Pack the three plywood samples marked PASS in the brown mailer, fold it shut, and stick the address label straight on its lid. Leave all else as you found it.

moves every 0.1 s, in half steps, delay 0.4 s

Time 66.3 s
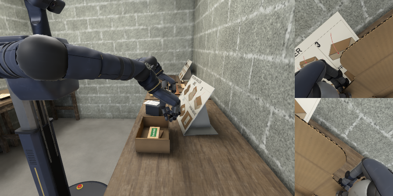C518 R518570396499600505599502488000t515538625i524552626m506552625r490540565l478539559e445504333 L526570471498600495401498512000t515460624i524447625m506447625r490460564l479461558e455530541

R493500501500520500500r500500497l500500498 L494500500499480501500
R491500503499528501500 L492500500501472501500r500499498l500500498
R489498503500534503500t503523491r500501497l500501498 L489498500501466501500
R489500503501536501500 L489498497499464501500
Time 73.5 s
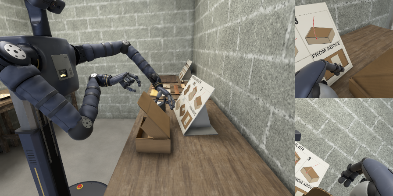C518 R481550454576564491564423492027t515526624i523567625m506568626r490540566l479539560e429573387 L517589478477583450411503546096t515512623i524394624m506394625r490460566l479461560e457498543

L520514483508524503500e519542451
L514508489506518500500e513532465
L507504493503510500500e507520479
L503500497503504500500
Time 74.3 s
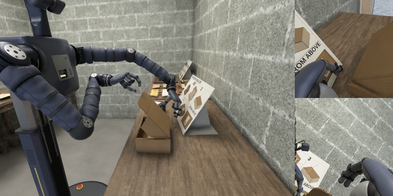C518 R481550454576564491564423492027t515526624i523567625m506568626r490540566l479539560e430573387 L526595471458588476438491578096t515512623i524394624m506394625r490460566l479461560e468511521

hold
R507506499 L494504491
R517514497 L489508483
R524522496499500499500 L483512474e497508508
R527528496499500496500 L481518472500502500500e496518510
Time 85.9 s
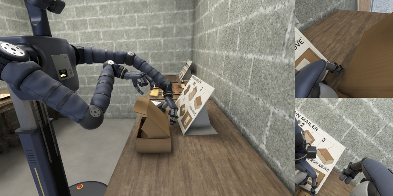C518 R494554452545589495588454490042t515518625i523575625m507575625r490541566l479539559e441562386 L520603463458588477438491578096t515512623i523394624m506394625r490460566l479461560e467517523

R462518501498498463500t500503500i500499500m500499500r500499500l501500500e446546482
R470526501498498463500t501507499i500497500m500497499r500500498l500500499e444544482
R479532501498500463500t500497501i500500501m500502501r500500501l500500501e461528480
R484536501498500463500
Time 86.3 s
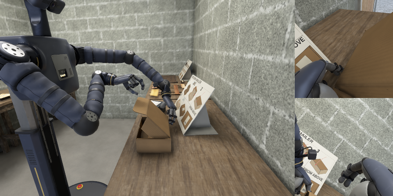C518 R483554453569573495572431494028t515525624i523568625m507568625r490541566l479539559e437566382 L518603464459588475434491575096t515512623i523394624m506394625r490460566l479461560e466515526

R494534500498500469500
R506530500499500473500
R518522499497500477500
R525518497499500482500t500504500i500495500m500495500
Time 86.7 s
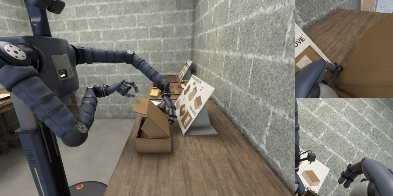C518 R477559453586550494550414497020t516530624i523566625m507565625r490540565l478539559e426575378 L517603464459588475434491575096t515512623i523394624m506394625r490460566l479461560e466515527

R525516497500500486500t500505500i500494500m500494500
R524512499499500490500t500505500i500494500m500494500
R518506499499500493500t500504500i500494500m500494500
R510504499t500504500i500494500m500494500
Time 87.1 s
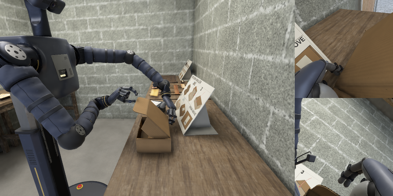C518 R477564454595532494532405498026t515526624i523567626m507567626r490540566l478539560e426575376 L517603464459588475434491575096t515512623i523394624m506394625r490460566l479461560e466515527

R504502499501500499500t500504500i500494500m500494500
Rt500504500i500493500m500494500
Rt500505500m500494499
Rt499505500i500496499
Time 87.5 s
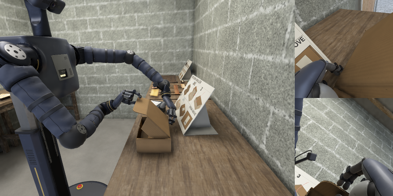C518 R483567453597521494521402499013t515532624i523560626m507560626r490540566l478539560e427574375 L518603464459588475434491575096t515512623i523394624m506394625r490460566l479461560e466515527

Rt500501500i500496499m500498500
Rt500507497i499494498m499496498r500500499l501500499
Rt501514495i498491497m499493496r500500497l501500497
Rt502518493i497490496m499492495
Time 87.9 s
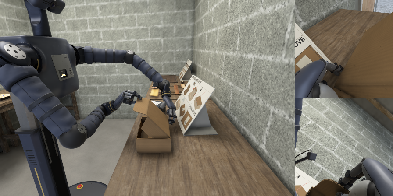C518 R484567453598521494521402498001t516536625i524553626m507553626r490540566l478539560e427574375 L517603464459588475434491575096t515512623i523394624m506394625r490460566l479461560e466515527

Rr500500497l501500497
Rt502518493i496490496m499492496r500500497
Rr500500497l500500498
R499502501499500499500r500500497l500500498
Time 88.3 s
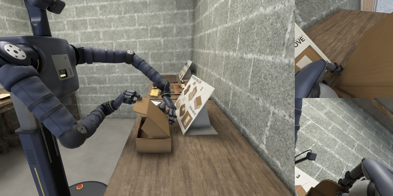C518 R484567453598521494521402498000t515537624i525551626m506551625r490540565l479539558e427574375 L517603464459588475434491575096t515512623i523394624m506394625r490460566l479461560e466515527

R497504500499500493500
R497508500499500487500r500501497l500501498e507496504
R500516500499500479500e504498510
R503524500499500470500e490508515
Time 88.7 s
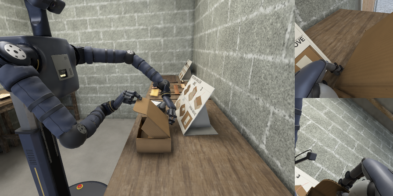C518 R484567453598521494521402498000t515538624i524551626m506551625r490540561l479539555e427574375 L517603464459588475434491575096t515512623i523394624m506394625r490460566l479461560e466515527

R503530500497500472500t502517494r499501498l500501499e481514518
R507532499497500477500e487510521
R513534499499500484500e493506521
R517534497500500489500r500502499l500501499e488510523
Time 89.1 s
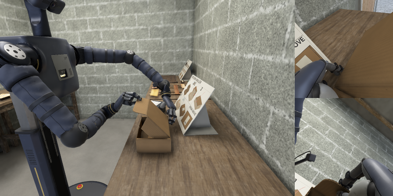C518 R484569453599511494510401499000t515538624i523551626m506551625r491541558l479540553e428574377 L517603464459588475434491575096t515512623i523394624m506394625r490460566l479461560e466515527

R520534497499500490500e484512524 Li502503501
R521532496499500493500
R520526497 Li503505502
R518520499500502506500t502513495i498492497m500494497 Li503507503
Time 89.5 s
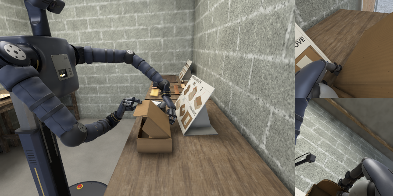C518 R484574453599492494492400500000t515538624i523551626m506551625r490542556l478541552e425576381 L518603464459588475434491574096t515512623i522392623m506394625r490460566l479461560e466515527

R514516497500502514500t500504499i500497499m500497499 Li503509503
R510514496500502520500t500499500i499500500m500499500 Li503511504
R510514496500500520500t499499500i499502500m499500499 Li504511504
R509512497500500520500t500499499i499501499m499500499 Li504512504
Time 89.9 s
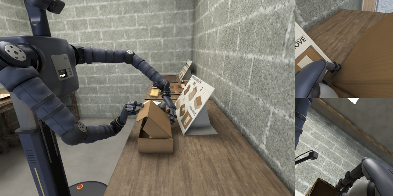C518 R487579453599484495484401501000t515537625i523551626m506553625r490543556l478542551e423577386 L518603464460588475433491574096t515512623i522389622m506394625r490460566l479461560e466515527

R506510497500502523500t500499499i499502499m499501499r500500501 Li504513504
R503508497503502525500t500492498i500514498m500510498r500500503l500499501 Li503513504
R501508496503500528500t500484498i501524496m500519498r500498505l501498505 Li503512504
R503506497502500531500i500524495m500520498r500497507l500499504
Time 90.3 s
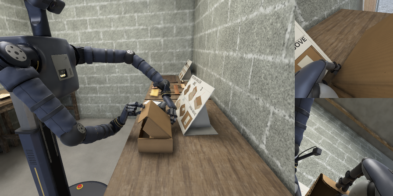C518 R488582453600493494493400500009t515532626i524555627m507557627r490543556l478542551e422578384 L518603464460588474433491574096t515512623i522389622m506394625r490460566l479461560e466515527

R501506499501500533500t500495500i500520495m500514499r500498505l501499506
R500506500501500535500i500502501r500500503 L494502500
R499504499502500537500t500503501i500494503m500499501r500500502l501499503 Li501506501
R499502499502500537500t500504500i500497503m500502501r500500502
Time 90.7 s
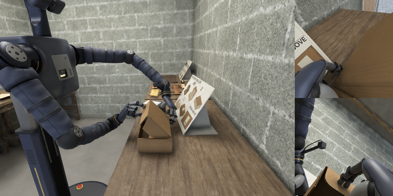C518 R488584453599511494511401499031t515523624i523568626m506569625r490543559l478541553e420579381 L518603464460588474433491574096t515512623i524396625m506394625r490460566l479461560e466515527

R497494500502500537500t501509500i500496501m500497501r500499500 Li501505501
R492480500502500537500t501509499i500493500m500496500r500500497l500500497e497500497
R483462500500500537500t501511497i500491499m500492499e500500503 Li500506502
R479448501501500535500t500507498e500502511 Li500507502
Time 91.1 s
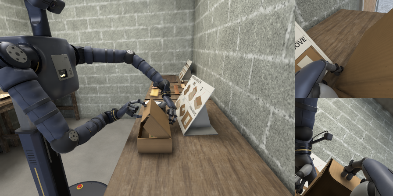C518 R487585453594532494532405498052t515517624i523583624m506585624r490541564l479539558e416581377 L518602464460588474433491574096t515512623i525397625m506394625r490460566l479461560e466515527

R480438503502500537500t500499500i500497500m500498500r500500501l501500501e505500526
R487430501502500534500t499488502i500503500m500502501r500500502l500500502e515494538 Li500506501
R500424500501500533500t499481502i500507500m500506501e526488547 Li499503500
R510424499502500531500t499488501i500504500m500502501r500500502l500500502e549472547 Li499502500
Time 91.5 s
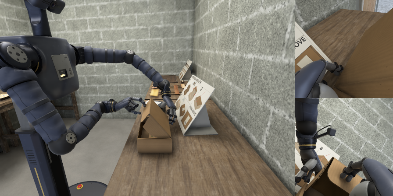C518 R484581453580559495559419496037t516527623i524579625m506579624r490540563l479539557e415581377 L518603464459588474433491574096t515512623i525397625m506394625r490460566l479461560e466515527

R521432499501500527500t500490501i500505501m500505501r500500502e572454533 Li499501500
R533446499500500523500t500495500e578444519
R542468498501500518500m500503500e564450505 Li499499500
R547486496503500511500e547460493 Li500493499
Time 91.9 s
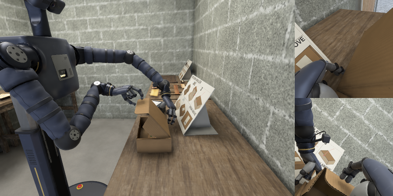C518 R481567453562579496578438495045t515519624i524579625m506580625r490540564l479539558e418580384 L517603464459588475434491575096t515512623i524403626m506394625r490460566l479461560e466515527

R538494496500502506500e531472489 Li500491498
R524498496500500503500e520480492
R510500499e510492493 Li500498499
R503500500
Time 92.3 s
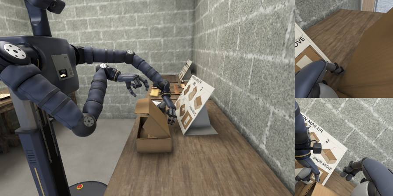C518 R487556453546588497588453495059t515510624i524584626m506584626r490540566l479539559e433569389 L517603464459588475434491575096t515512623i523403626m506394625r490460566l479461560e466515527

hold
hold
hold
hold
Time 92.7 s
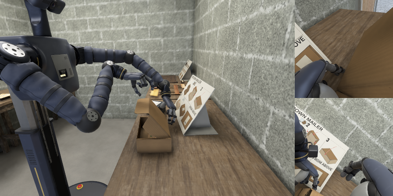C518 R493555452544590497590456495060t515510624i524584626m506584625r490540566l479539559e438565387 L517603464459588475434491575096t515512623i523397625m506394625r490460566l479461560e466515527

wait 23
R499506499 L496500501500498500500
R499514499500498497500 L493500504500494500500
R496526499500496494500 L491498506500494500500
R494536500500494492500t500501500i500501500 L491498503500494500500
R496538499500494492500i500499500m500499500 L494500500
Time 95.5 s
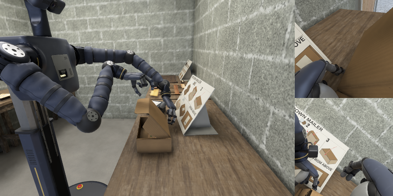C518 R493556453544590497590456495060t515509624i524584626m506584625r490540566l479539559e439565387 L517603464459588475434491574096t515512623i523398626m506394625r490460566l479461560e466515527

R497538497500496494500t500502500i500498500m500498500
R499538499499498496500t500505500i500499500 Li501496499
R501538499499500496500t500511499i500496499m500495499r500500497l500500498e489508486 Li501495498
R507534499500500494500t501516498i500493499m500492498l501500497e492504486 Li501496499
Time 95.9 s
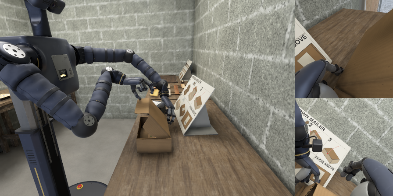C518 R492562452548588499588452498059t515510624i524584626m506584625r490540566l479539559e436568383 L516603465460588473431491571096t515512623i523398625m506394625r490460566l479461560e465513529

R511532500t500512499m500493499r500500497e492504489 Li500499500
R514530497500500497500t500512498i499493499m500492499r500500497l501501497
R513526499t499495501i500501500m500502501r500500503l500500503 Li500503501
R510524499t499500500i500499500m500500501r500500503l500500503 Li501503501
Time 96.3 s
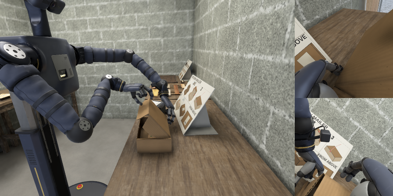C518 R492569452551586499586449499051t516516624i524582626m506582625r490540565l479539559e432571379 L515603465460588473431491571096t515512623i524395624m506394625r490460566l479461560e465513530

R507520499t500507499i500496500m500497500r500501500l499500500 Li501504501
R503518500500500497500t501515497i500492499m500492498r500500497l500500497
R497520500500500494500t500506499i500496500m500496499
R492528500500500489500t500501500i500499500m500500501r500500497l501501498 Li502502501
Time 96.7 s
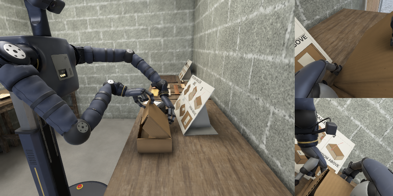C518 R495575452553585499585447499038t515523623i523576625m506576624r490540564l479539558e431572377 L516603464461588473430491571096t515512623i523392623m506394625r490460566l479461560e465513530

R487534498500500486500m500501501l500501499 Li502502501
R487536498500500486500r499501499
R487536498499502487500e486508491
R490534498t501502500
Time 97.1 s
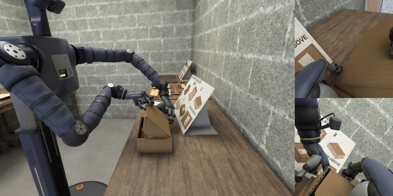C518 R494579452556583499583444499032t515526623i524573625m506573624r491540562l479539556e429573376 L516602464461588473430491571096t515512623i523394624m506394625r490460566l479461560e465513529

R494534500 Li502504501
R496534499500500503500
R496530499500500506500r500500501
R499522499499500507500i500499500 Li501505502
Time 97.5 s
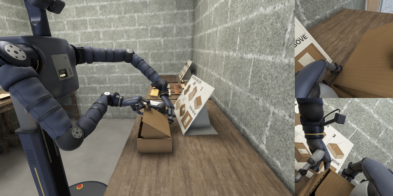C518 R491586452564577499577436499034t515525623i524574625m506574625r490541560l478540555e425575374 L516603464461588473430491571096t515512623i523393624m506394625r490460566l479461560e465513530

R501516499500500506500
hold
Li501506502
hold
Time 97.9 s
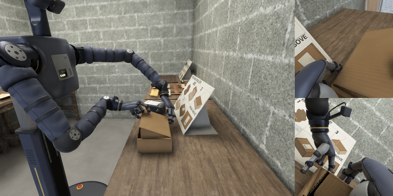C518 R489592452562578499578438499037t515522624i524574625m506575625r490541561l478540555e422577374 L516603465461588473430491571096t515512623i524393623m506394625r490460566l479461560e465513530

hold
R504504499500502506500t500504499i500500501m500499500
R504502499500502511500t500501500i500499500m500499500 Li501506502
R501500499500500517500t500499500i500501500m500501500
R499498499500502523500t500499500i500502500m500502500
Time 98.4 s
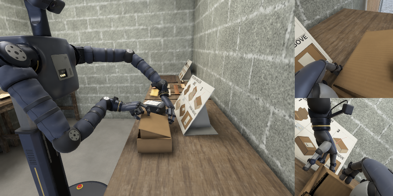C518 R489593452561579499579439499039t515521624i524574625m506575625r490541561l478540555e422577374 L516603464461588473430491571096t515512623i524393624m506394625r490460566l479461560e465513529

R497494500500504531500t500501500i500501500e515494516
R496494501501502535500t500502500
R493496501501502535500
R490498501501502535500m500498500
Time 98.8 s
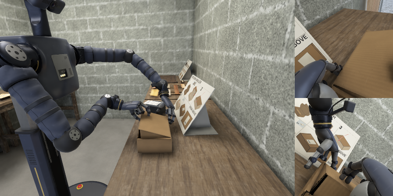C518 R489593452554584499584446498045t516517625i524576625m507577625r490541561l478540555e422577374 L516603464461588473430491571096t515512623i524394624m506394625r490460566l479461560e465513529

R490504501501500535500 L501498501i500501500
R491510503501500533500m500497500 L504496504i499496499
R493518501501500527500m500496500 L507490507
R494522500501500518500 L510486510500502500500i499496499
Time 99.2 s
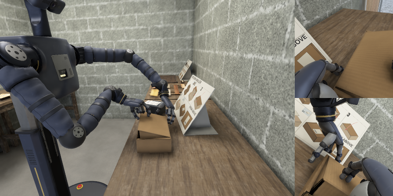C518 R487592452530595499595470496045t516519624i524577625m507579625r490541561l478540555e425576378 L516603464460588473431491571096t515512623i525398626m506394625r490460566l479461560e465513530

R494522500500500511500i500498500 L513482513
R497520500500500506500m500497500e501500499 L515480513500502500500
R500516500501500504500 L514482514500502500500
R501510499m499500500 L510486510500502500500
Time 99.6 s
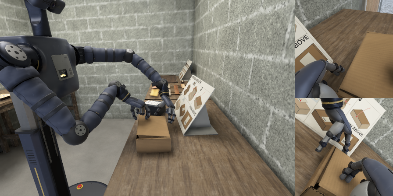C518 R484595453508600500600492496044t516519624i524577625m507578625r490541561l478540555e426575383 L517601466460588473431491572096t515512623i524395625m506394625r490460566l479461560e465513530

Ri500498500m500501500 L508490509
L504494504
Rm500502500 L504498501
hold
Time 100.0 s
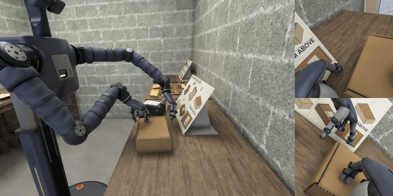C518 R484598453504600500600496496041t516519624i524576625m506575625r490541561l478540555e426576383 L520597469460588474432491573096t515512623i523394624m506394625r490460566l479461560e465512530

hold
Ri500498500 L500500500
hold
R499504499t499504500i500496500m500498501r500499505l501499505 L500500503t500491501i500504501m500505500
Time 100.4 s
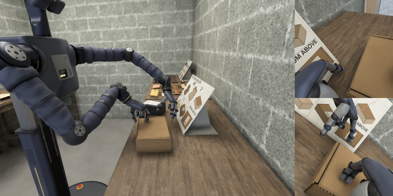C518 R484598453505600501600495496042t516519625i524576625m506576624r490541561l478540555e426576383 L521596470460588474432491573096t515512623i523394624m506394625r490460566l479461560e465511530

R500482497497498503500t499505500m500497501 L497494508499500496500t500483501i500512501m500512500
R503458494497494503500m500496501 L494486517497498491500t500484501i500512500m500512500
R512458480500484500500i500496500m500495500l500500501 L488472534496494484500t500487500i500508499m500512500
R516478465500472500500t500502499i500500501m500499499 L481460552495490477500t500486500i501509499m500512500
R520488458500466500500t501509498i500497500m500497499r500500498l500500498 L474450565493488473500t500486500i501512500m500512500
R522490456500464500500t500502500i500499500m500499500r500501500l500500499 L471448570490486470500t500487500i500512500m500512500
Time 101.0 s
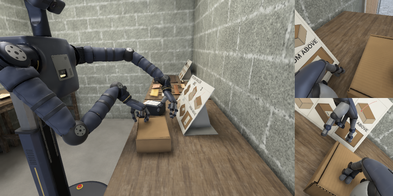C518 R483598453504600500600496496039t515521625i524574625m506576625r490540564l479539558e426575383 L520596470460588474432491573094t515507624i523398626m506397625r490460566l479461560e464511531

R523492455500462500500t500505499i500497499m500496499r500500499l500500499 L468454573489486469500t500490500i500512500m500512500
R523492455500462503500t500495501i500500501m500499501r500500501l500500501 L464462575490486467500t500492500i500512500m500512500
R523492455500464503500t500496501i500500501e508470436 L460474573490488467500t500499500i500511500m500510500
R523492455500466500500i500501500m500501501 L457486570490488470500t500498500i500505500m500505500
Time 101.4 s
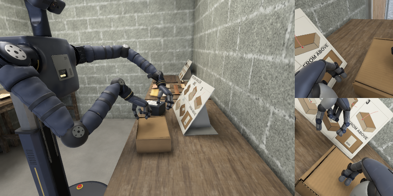C518 R487591446503600500599497515029t515527624i524571625m506571625r490540566l479539559e429573374 L517588481478592468427506568054t515485624i524415625m506416625r490460566l479461560e454504548

R519496462500470500500 L458498563492488474500t500499500i500501500m500501500
R516496468500474500500 L460508553493490476500t500492498i499502499m500502499r500500499l500500499
R516496470500476500500 L461512549493492479500t500499500i500501500m500501500r499500500l501500500
R516496470501476501500 L463514548493492479500t500494499i500504499m500504499r500500499l500500499
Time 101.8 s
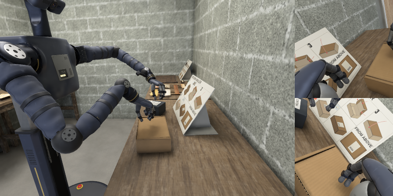C518 R492589436502600500590498543028t515526624i524569626m506569625r490540566l478539559e430567359 L510579497505591460425530559029t515475624i524431625m506431625r490460566l479461560e431507567

R516496470501476501500 L463516545493492479500t500502501i500500501m500500501r500500501l500500501
R514496472500478500500 L461518546495492480500
R516496468500474500500 L456522555495490474500
R520496461499466501500 L447526566492486469500m500499500
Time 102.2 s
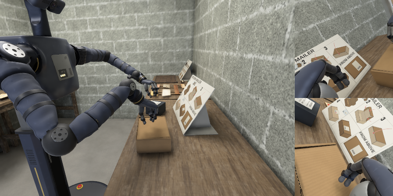C518 R496588428502600500579498561030t515524625i524570625m506569626r490540566l478539559e431563351 L502579510526586456427547550022t515471623i523434625m506434625r490460566l479461559e411513575

R523492455499464501500 L441530574490484467500
R523492455500464500500 L441530574492486466500
R523494455500464500500 L446528567492488469500
R523494458499462501500 L453526555492488474500
